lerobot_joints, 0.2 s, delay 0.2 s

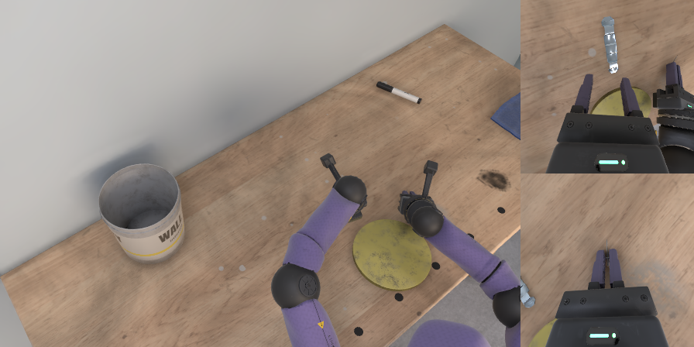R joints 104 2 -85 55 46 -65 -120, 606 20 14, 78 1 -62, 2 -100 0, 6. L joints 138 33 -125 72 -64 64 53, 528 170 50, 40 -11 -91, 34 -90 26, 41. Torso joints 194. Camera -73 296 957, 59 8 -80, 13 -99 0
{"right_j1.pos": 103.5, "right_j2.pos": 1.9, "right_j3.pos": -84.8, "right_j4.pos": 54.6, "right_j5.pos": 45.8, "right_j6.pos": -64.8, "right_j7.pos": -120.3, "right_grip.pos": 9, "left_j1.pos": 137.9, "left_j2.pos": 32.9, "left_j3.pos": -125.4, "left_j4.pos": 71.6, "left_j5.pos": -63.6, "left_j6.pos": 64.2, "left_j7.pos": 53.4, "left_grip.pos": 60, "t1.pos": 194.5}

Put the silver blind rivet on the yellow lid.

{"right_j1.pos": 103.4, "right_j2.pos": 1.7, "right_j3.pos": -84.8, "right_j4.pos": 53.9, "right_j5.pos": 46.0, "right_j6.pos": -64.9, "right_j7.pos": -120.6, "right_grip.pos": 0, "left_j1.pos": 133.2, "left_j2.pos": 19.1, "left_j3.pos": -126.9, "left_j4.pos": 57.1, "left_j5.pos": -72.1, "left_j6.pos": 70.3, "left_j7.pos": 57.8, "left_grip.pos": 60, "t1.pos": 193.6}
